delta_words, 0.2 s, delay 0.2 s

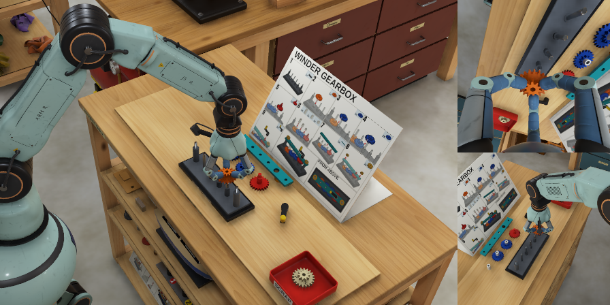R 17 1098 1066, 0 100 0, 83 0 56, 24, tips 0 -21 132, 17 10 131, -17 10 132. Base. Camera 1222, 1 69 72, 100 -2 0

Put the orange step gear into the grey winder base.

R left 52 away 92 tipaway 0 close 15t500503498i495498497m506497497 B500500500
